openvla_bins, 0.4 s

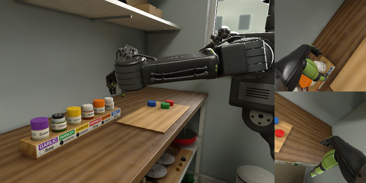R 425 -171 1237, -1 98 21, -70 -16 69, 96, tips 15 -12 123, 21 106 124, 4 106 125, -13 107 122, -28 104 102. L -96 9 957, -2 98 20, 63 16 -76, 70, tips 15 -4 124, 24 -89 125, 6 -90 125, -10 -40 66, -21 -40 59. Base. Camera 333, 2 -98 -21

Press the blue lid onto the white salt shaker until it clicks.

128 128 128 128 128 128 255 128 128 128 128 128 128 128 128 128 128 128 128 128 128 128 179 135 183 128 128 128 187 128 128 128 128 128 128 128 128 128 128 128 128 128 128 128 128 128 128
